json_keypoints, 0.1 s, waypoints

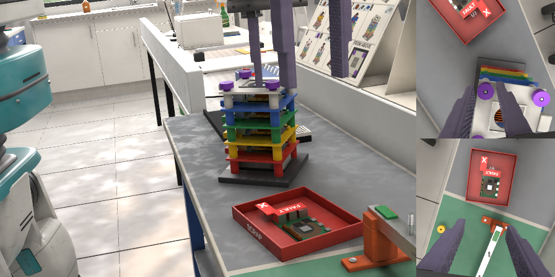R 601 -265 248, 0 0 -100, 91 42 0, 64. L 564 -21 194, 0 0 -100, -100 9 0, 34. Base. Camera 510 -901 379, -7 95 -30, 99 4 -11
{"right": {"points": [600.6, -265.2, 368.2, 562.8, -282.6, 248.1, 638.9, -247.5, 248.3]}, "left": {"points": [564.2, -21.2, 314.1, 537.3, -18.3, 194.2, 590.6, -23.3, 194.0]}, "base": [0.0, 0.0, 0.000]}

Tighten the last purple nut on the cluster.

{"right": {"points": [599.6, -265.0, 368.5, 562.2, -282.8, 248.3, 638.2, -247.6, 248.6]}, "left": {"points": [563.4, -20.5, 314.1, 539.8, -18.4, 194.0, 588.1, -22.9, 194.3]}, "base": [0.0, -0.4, 0.000]}
